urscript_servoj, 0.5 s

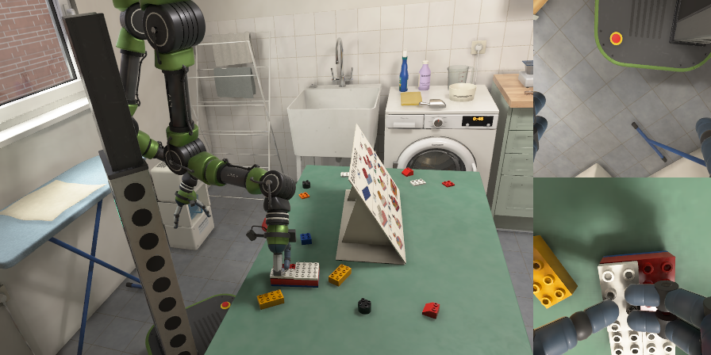R joints 64 -16 107 -37 -74 -111, 158 -526 918, 0 -1 -100, 60 80 -1, 5, tips 0 -11 128, 12 11 130, -12 11 130. L joints 0 -29 79 0 -87 0, 103 220 722, 4 -1 -100, -100 0 -4, 126, tips 0 75 145, 12 -74 147, -12 -74 147. Torso joints 802. Base. Camera -204 -1295 1627, 37 82 -44, 88 -46 -11
servoj([1.1114, -0.2804, 1.8646, -0.6507, -1.2848, -1.9393]) # right
rq_move(246) # right
set_thumb([0.000, -0.011, 0.128]) # right
set_index([0.012, 0.011, 0.130]) # right
set_middle([-0.012, 0.011, 0.130]) # right
servoj([-0.0024, -0.5086, 1.3707, 0.0029, -1.5222, -0.0045]) # left
rq_move(0) # left
set_thumb([0.000, 0.075, 0.145]) # left
set_index([0.012, -0.074, 0.147]) # left
set_middle([-0.012, -0.074, 0.147]) # left
set_torso([0.802])
set_base([0.000, 0.000, 0.0000])

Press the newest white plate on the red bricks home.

servoj([1.1143, -0.2652, 1.7922, -0.6523, -1.2461, -1.9122]) # right
rq_move(248) # right
set_thumb([0.000, -0.010, 0.128]) # right
set_index([0.012, 0.008, 0.129]) # right
set_middle([-0.012, 0.008, 0.130]) # right
servoj([-0.0258, -0.5105, 1.3776, 0.0151, -1.5277, 0.0153]) # left
set_torso([0.801])
set_base([0.000, 0.000, -0.0001])
